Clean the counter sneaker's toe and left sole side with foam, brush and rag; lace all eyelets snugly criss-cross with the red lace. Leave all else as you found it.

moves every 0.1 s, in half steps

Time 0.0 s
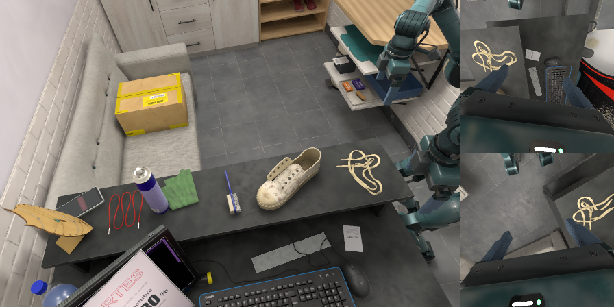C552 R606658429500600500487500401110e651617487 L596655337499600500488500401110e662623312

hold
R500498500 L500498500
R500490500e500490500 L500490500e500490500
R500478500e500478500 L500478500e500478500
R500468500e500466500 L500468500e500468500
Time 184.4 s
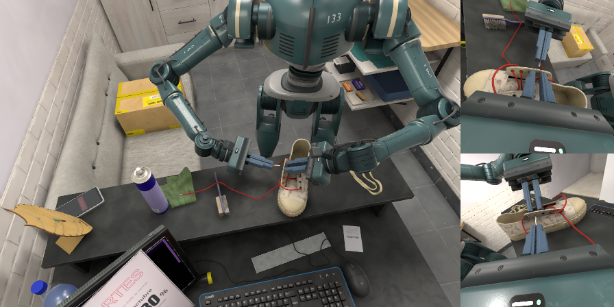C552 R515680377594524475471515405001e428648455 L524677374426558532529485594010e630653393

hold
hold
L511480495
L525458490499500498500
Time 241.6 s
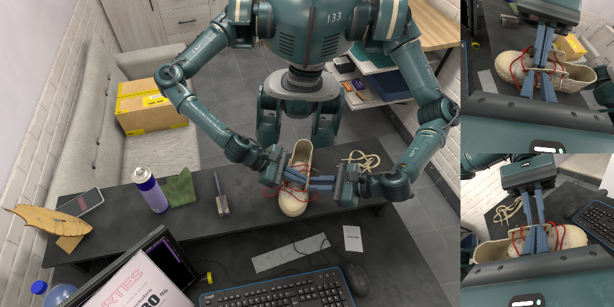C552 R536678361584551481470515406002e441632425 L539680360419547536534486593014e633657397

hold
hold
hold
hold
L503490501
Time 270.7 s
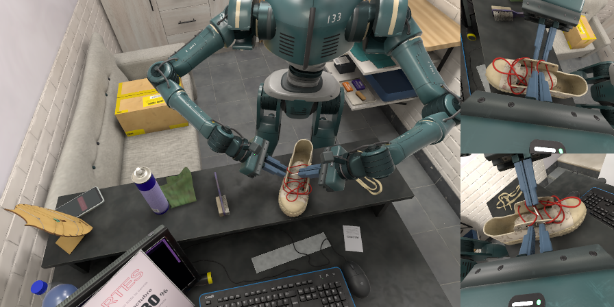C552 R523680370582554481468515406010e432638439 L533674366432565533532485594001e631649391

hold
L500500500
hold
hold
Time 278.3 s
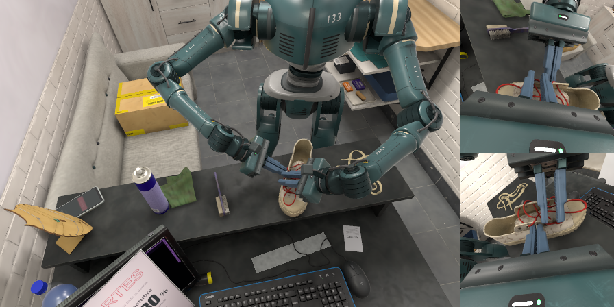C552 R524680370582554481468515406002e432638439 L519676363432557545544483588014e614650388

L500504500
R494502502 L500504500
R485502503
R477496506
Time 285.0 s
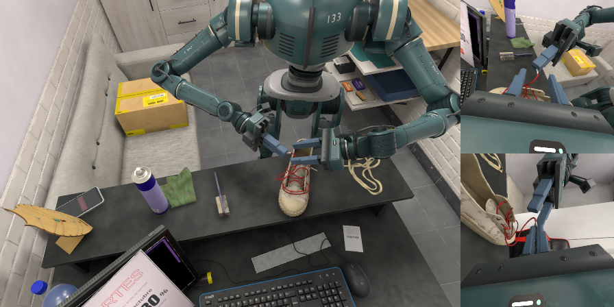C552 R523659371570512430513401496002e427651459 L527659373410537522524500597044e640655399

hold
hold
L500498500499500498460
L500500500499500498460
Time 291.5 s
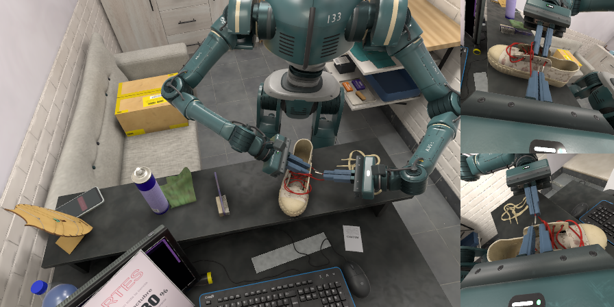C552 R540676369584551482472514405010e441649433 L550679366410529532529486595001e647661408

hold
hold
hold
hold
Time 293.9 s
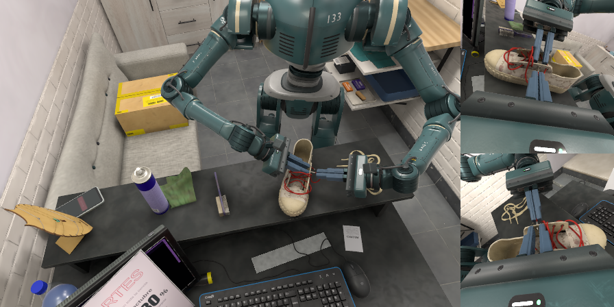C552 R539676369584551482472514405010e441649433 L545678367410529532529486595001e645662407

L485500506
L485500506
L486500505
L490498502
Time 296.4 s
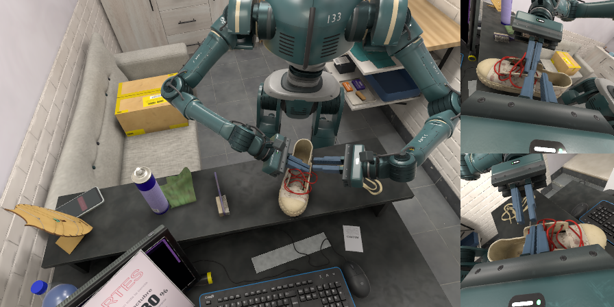C552 R539676369584551482472514405002e441649433 L543672372410529532529486595014e646661407

L487492531
L488502518
L493506507
L497506502
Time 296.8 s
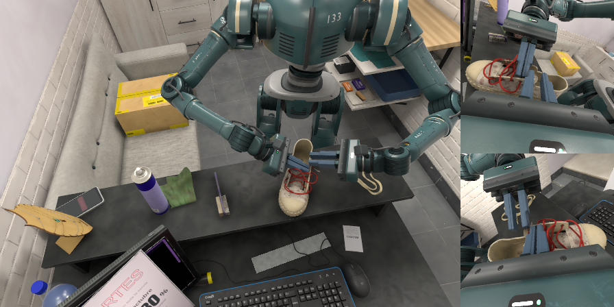C552 R539676369584551482472514405002e441649433 L540671376410529532529486595014e647661408

L498506501
R497500502
R489500505
R482496505497500502500
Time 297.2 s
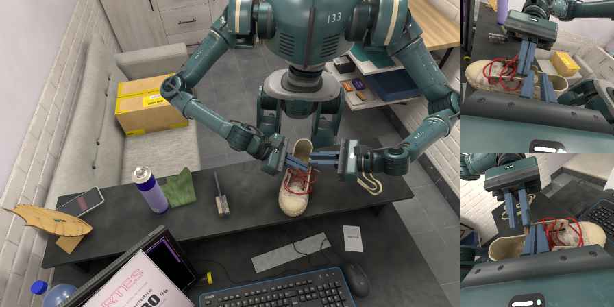C552 R538676370584551482472513405002e440649434 L540671376409529532529487595014e647661408

R480492506491498504500
R485482506476498507500
R491470504456496514500
R494462502445494519500
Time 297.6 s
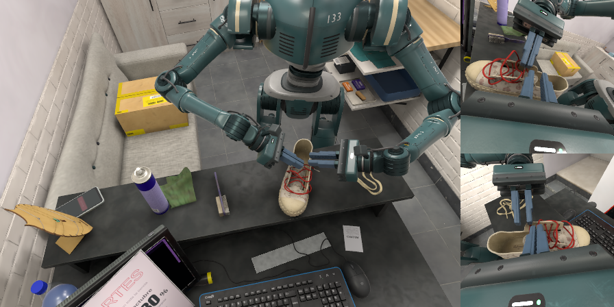C552 R535671371580552472474488404002e436646437 L540671376409528532529487595014e647661408

R496458501439494521500
R493466505438494519500
R490484510438494519500
R486500515439494521500
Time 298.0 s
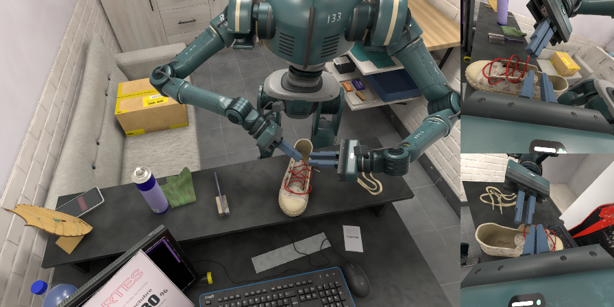C552 R533666372574546452483443420002e432643442 L540671376409528532529487595014e647661408

R484508516439494521500
R484510516438494519500
R485510517436494520500
R485508517436494520500e500554563
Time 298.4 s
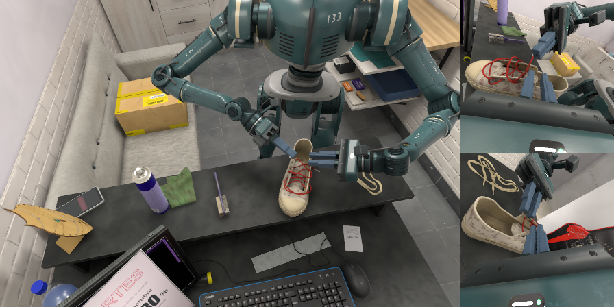C552 R530668376571531437498411454002e429650453 L540671376409528532529487595014e647661408

R484508519437494522500e509562572
R485508517445496519500e513558569
R489506512459498514500e512542552
R496504508474498508500e510526532 L499494498500502500530
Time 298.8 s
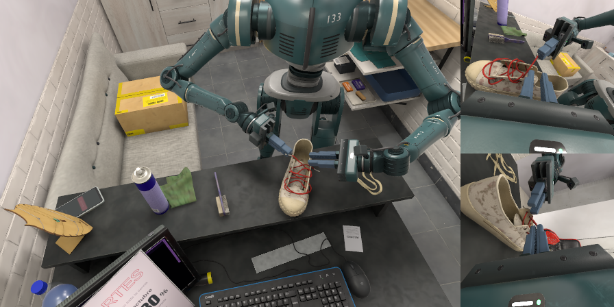C552 R527669379570517430510401486002e431661466 L540671376409528531529487595014e647662408

R497502502488498504500 L495478493499508503500
L490466490498514511500
L482470488495522518500
L475476488493528522500
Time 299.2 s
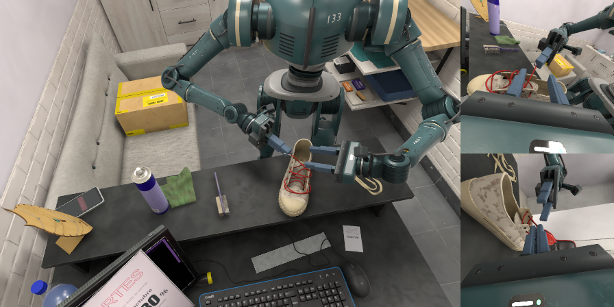C552 R527670380570514430512401492002e432663468 L537665374412521543542492590044e641662405

R500500500 L470478492494530523500
L467484501495522518500
L463490513497510509500
L470496516499504503500
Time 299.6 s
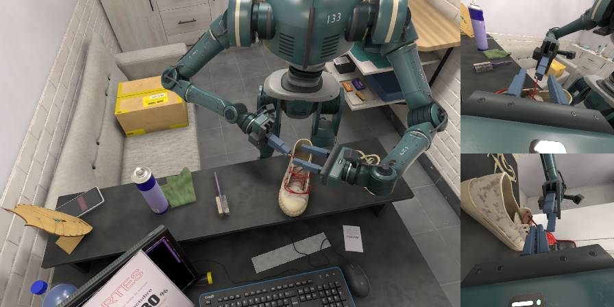C552 R527669380570514430512401492002e432662468 L530662376417513554554500584044e629664400

L487500509
hold
hold
hold
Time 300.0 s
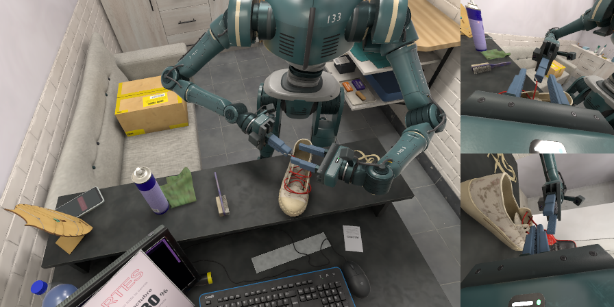C552 R527669380570514430512401492002e432662468 L529662376417513554555499584044e628664400

hold
hold
hold
L497498502497492495467
L495494506494484487500
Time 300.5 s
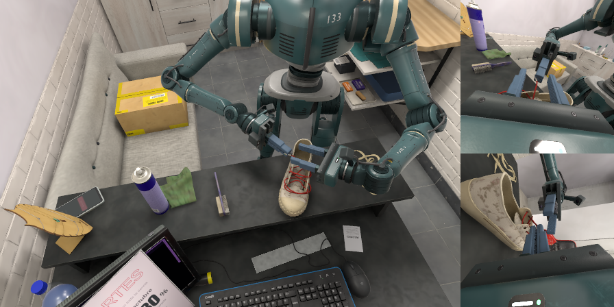C552 R527670380570514430512401492002e432662468 L529662376417514554554499584044e629664400

L494492509491480484500
L493492507491480484500
L493492507493482486500
L495494506494484487500
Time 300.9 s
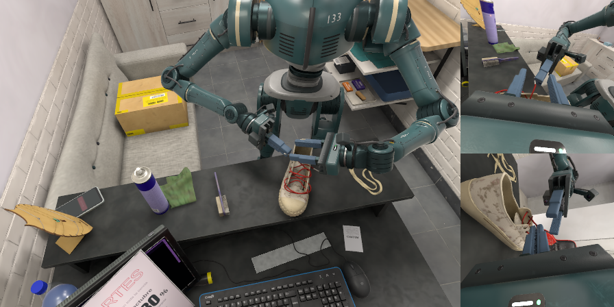C552 R527669380570514430512401492002e432662468 L528661378412526540541500591044e636660401

hold
L500498500499498498500
hold
L500502500
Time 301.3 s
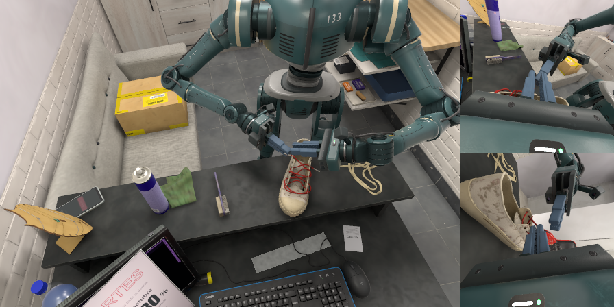C552 R527670379570514430512401492002e432662468 L527660378411531534536500593011e638659401

L500514500
L501524502
L503530501
L503530501e503504505
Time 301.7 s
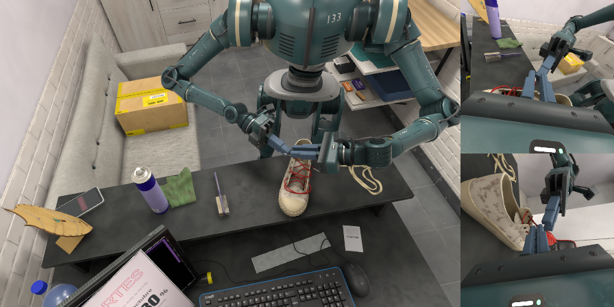C552 R527670380570514430512401492002e432662468 L528664378411531534536500593011e638661402

L502524499
L502518499
L500510500
L500504500
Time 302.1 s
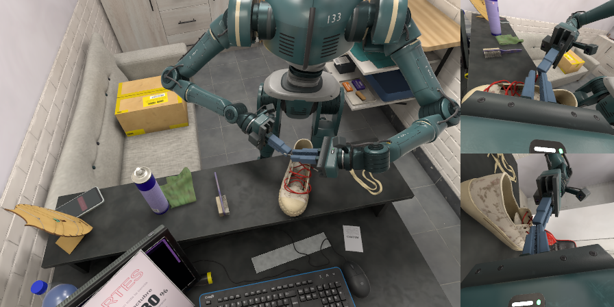C552 R527670380570514430512401492002e432662468 L528668378411530534536500593011e638662402

hold
L500500500499500498489
hold
hold
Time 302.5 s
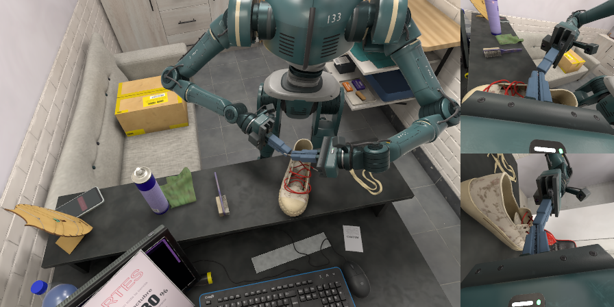C552 R527669379570514430512401492002e432662468 L528668378411531534536500593002e638661402

hold
hold
hold
hold
hold
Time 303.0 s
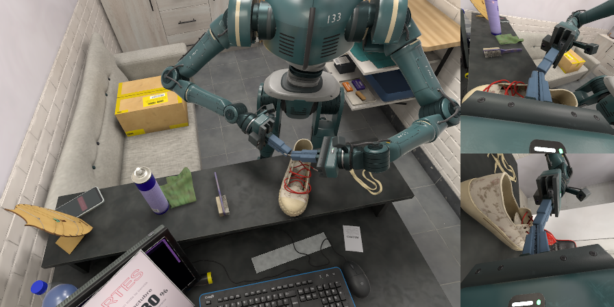C552 R527669379570514430512401492002e432662468 L528668378411531534536500593001e638661402

R500500500500500500512
hold
hold
hold
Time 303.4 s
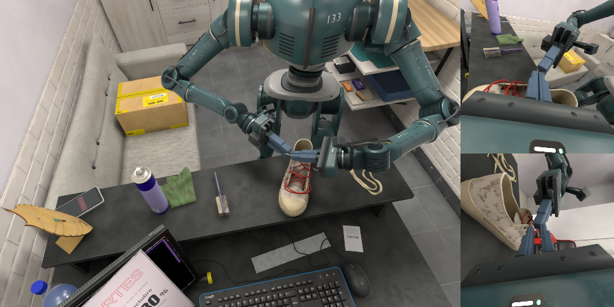C552 R527669379570514430512401492014e432663468 L528668378411531534536500593001e638661402

hold
hold
hold
hold
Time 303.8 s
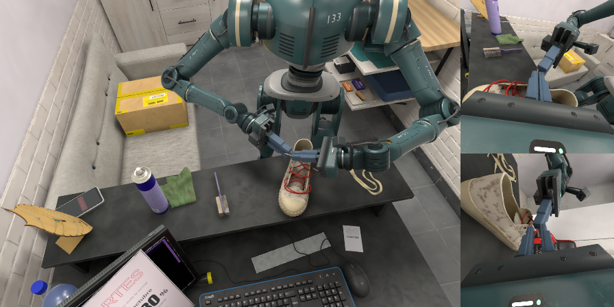C552 R527669380570514430512401492014e432663468 L528668378411531534536500593001e638661402

R491498504500502500493
R474496508503502501500
R471498508512504499500e485484517 L507500503504496495500
R487498499523510501500e503506505 L519502504510490486500
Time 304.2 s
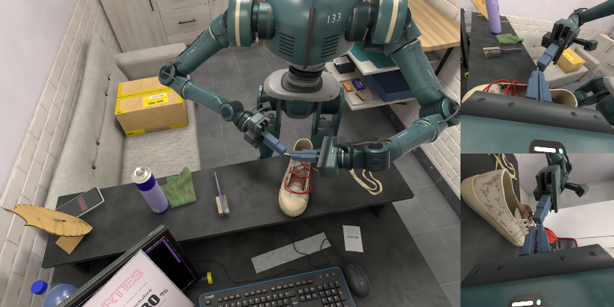C552 R523669381569516430512401490005e430660471 L528668378411531534536500593001e639661402

R503502493531514503500e516520489 L529502504512486479500
R509502492533514502500 L535502505514484478500
R509504492533514502500 L533504506514486478500
R509502492533514502500 L529504504512488479500
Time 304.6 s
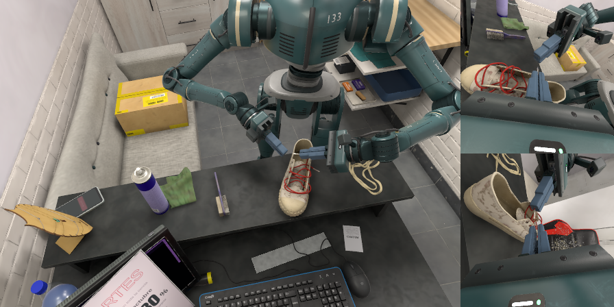C552 R524670379561534429510407464005e433664466 L535669380414543528523485596001e647655403

R509502492536514502500 L521500502509490484500
R509504492534514503500 L509500503504496492500
R508504494533514502500 L501500502
R508504494533514502500e523498445
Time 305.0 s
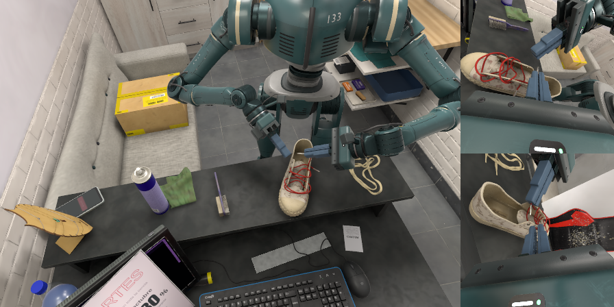C552 R526670378554553434506420441005e439666456 L538669380416548526518479596001e649652403

R508502494533514502500e519488440
R508502494534514503500
R508502494534514503500
R508502494534514500500
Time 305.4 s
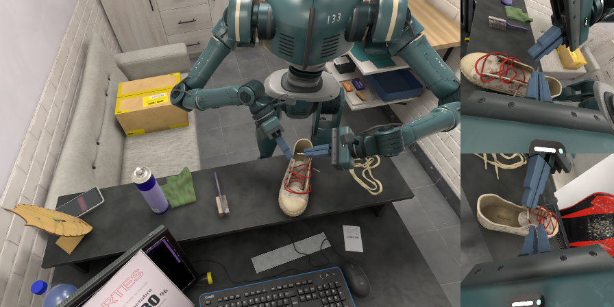C552 R528671377546569444500437422005e444664443 L538669380416548526518480596001e649653403

R509502496534514500500
R509500496533514502500
R510500498533514502500
R510500498533514502500
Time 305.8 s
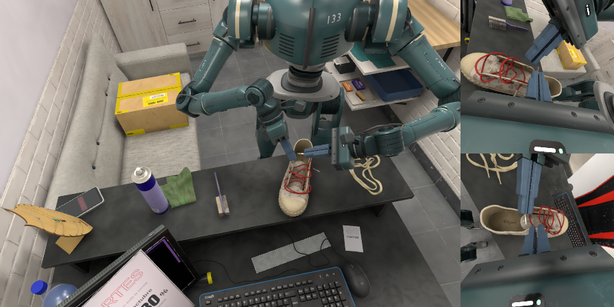C552 R530671376541581459491459409005e451662433 L538669380416548526518480596001e649653403

R509500496534514503500
R508500497534514503500
R509498499533514502500
R510498498533514502500
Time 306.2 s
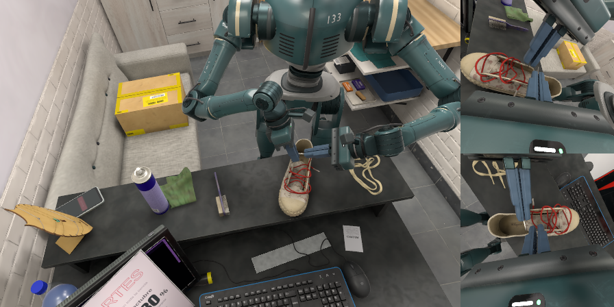C552 R532670375536590477482482403005e458658425 L538669380416548526518480596001e649653403

R510498498533514502500
R512498499533514502500e522474472
R510504500532512500500e512466475
R509512499527510501500e505468479
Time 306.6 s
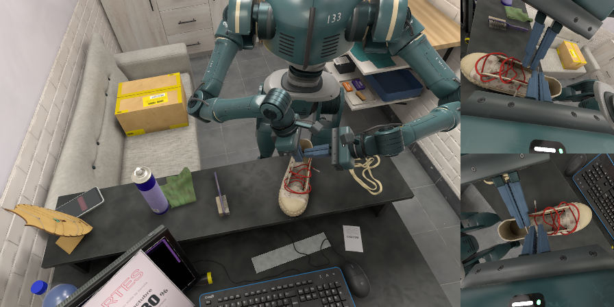C552 R534670375534594496472506404005e463653419 L538669380416548526518480596001e649652403

R506522498520508501500e499478488 L500500500
R502528499e492490498
R497524499
R491510501500500500500
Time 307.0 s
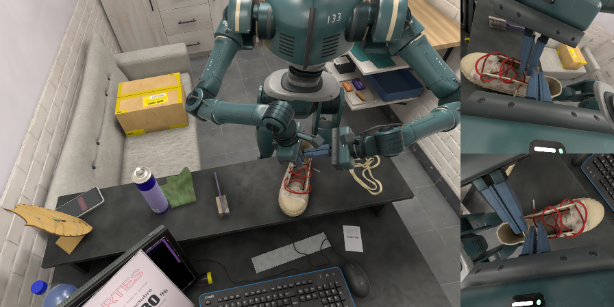C552 R535675375533594504468515406005e462650418 L538669380416548526518480596001e649653403

R490498502
R488494504
R488496504
R488498504
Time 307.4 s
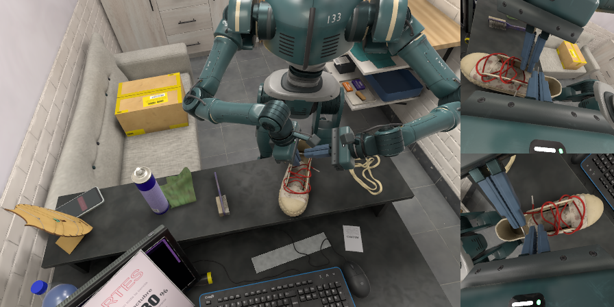C552 R533675375533594504469515406005e460650419 L538669380416548526518480596001e649653403

R488500504
R489502505
R491502504
hold
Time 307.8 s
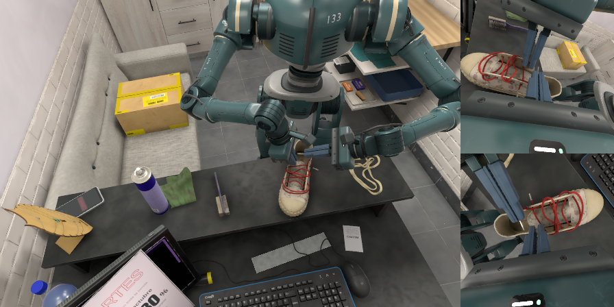C552 R530675376533594504469515406005e458651420 L538669380416548526518480596001e649653403

R496492501
R494478502
R478474508
R454484515
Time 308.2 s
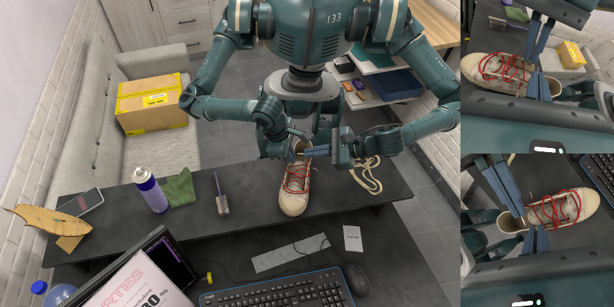C552 R528672377533594504468515406005e456649420 L538669380416548526518480596001e649653403

R451498517497502492505
R471506511494504480500
R491508504491504470500
R503508501489506466500
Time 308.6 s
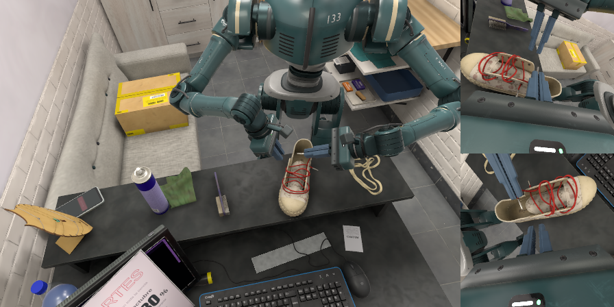C552 R521672380542591500468515406009e447653430 L538669380416548526518480596001e649653403

R504508499489506466500 L498502494498504494500
R504506499488504465500 L494508485493514486500
R503506498488504465500 L490512478488520479500
R503506501489506466500 L490514475487522477500
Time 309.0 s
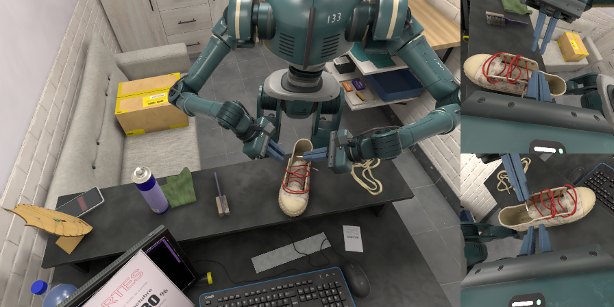C552 R522673380564576490469514406009e442660441 L537671378422555530523482596001e644651398

R503504501489506466500 L489512481489518481500
R503504501490506465500e502540555 L487510492493510490500
R504506499489506466500 L488506501498504497500
R508510497489506466500
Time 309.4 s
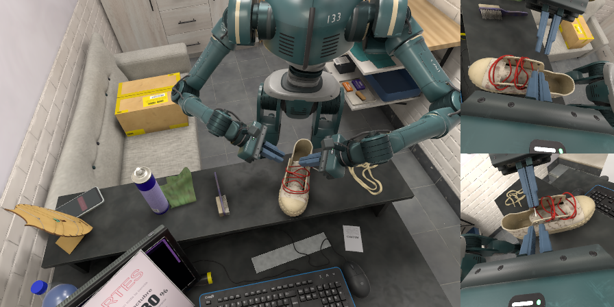C552 R522674379582553480468515406009e442668453 L534673375432565534532485594001e637648394

R512516496492504474500
R518522495
R518518495498500497500
hold
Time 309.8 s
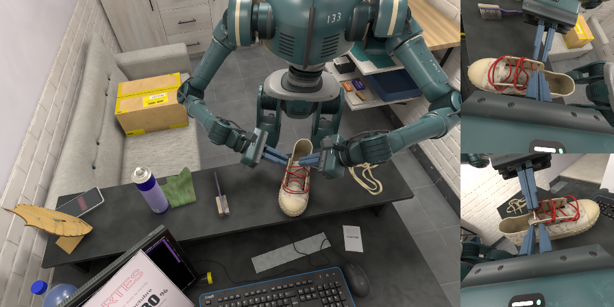C552 R526678378588542477468515406009e445673457 L534673375432565534532485594001e637648394

hold
hold
hold
hold
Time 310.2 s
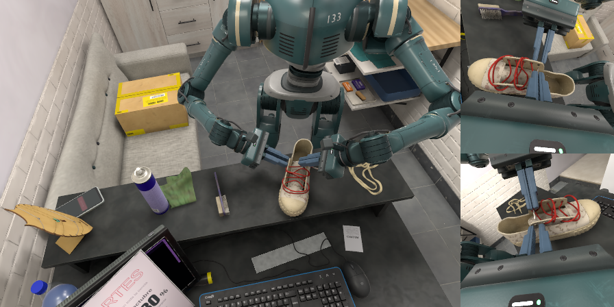C552 R526678378588542477468515406009e445673457 L534673375432565534532485594001e637648394

hold
hold
hold
hold
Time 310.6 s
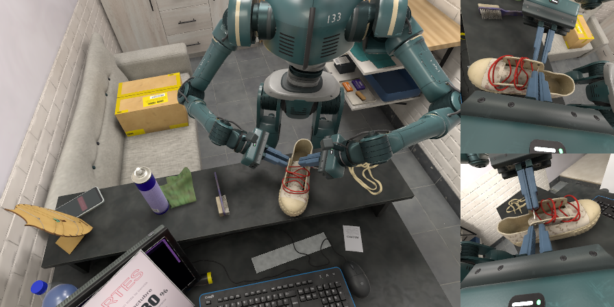C552 R526678378588542477468515406009e445673457 L534673375432565534532485594001e637648394

hold
hold
hold
hold
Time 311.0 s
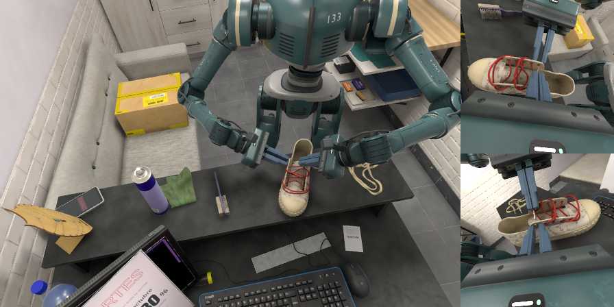C552 R526678378588542477468515406009e445673457 L534673375432565534532485594001e637648394

R503504501 L498502501
L497506502
L495506503
R501500502 L495504503
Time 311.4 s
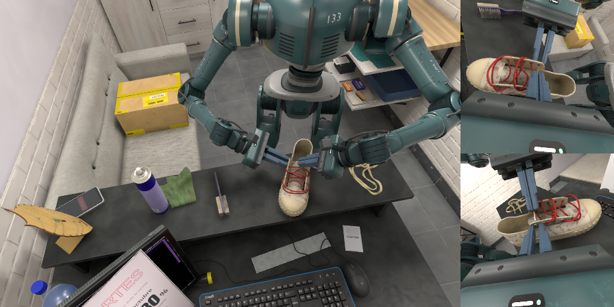C552 R526679378588542477468515406009e446674457 L534674375432565534532485594001e636649394

L494502502
L494502502
hold
L497502502
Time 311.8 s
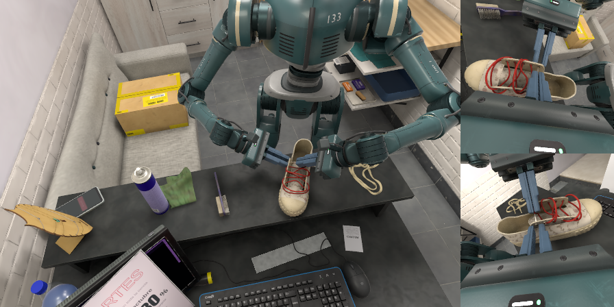C552 R526679379588542477468515406009e446674457 L532674376432565534532485594001e636649393

L494502502
L491502504
L489502505
L489504505
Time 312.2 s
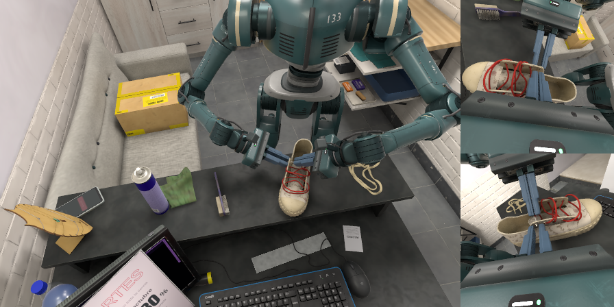C552 R526679379588542477468515406009e446674457 L530675377432565534532485594001e635650393

L490504502
L490504502
L492502503
L494502502
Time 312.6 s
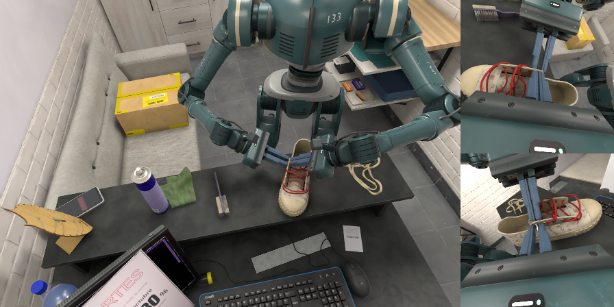C552 R526679379588542477468515406009e446674457 L528675377432565534532485594001e633650393

hold
L500500500
R500500500500500500491
hold
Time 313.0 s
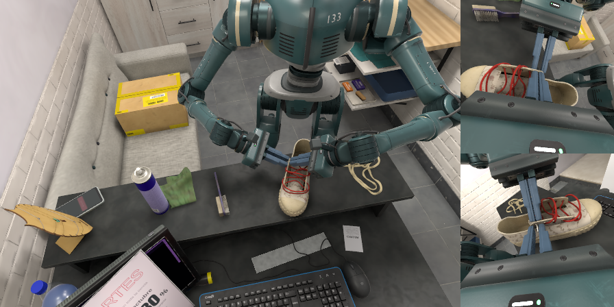C552 R526679379588542477468515406006e446674457 L528675377432565534532485594001e633650393

hold
hold
hold
hold
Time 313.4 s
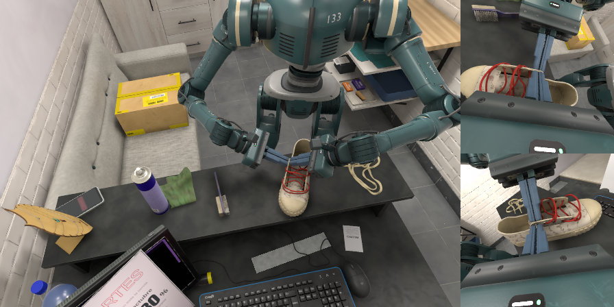C552 R526679379588542477468515406002e446674457 L528675377432565534532485594001e633650393

L500500500500500500513
hold
hold
hold
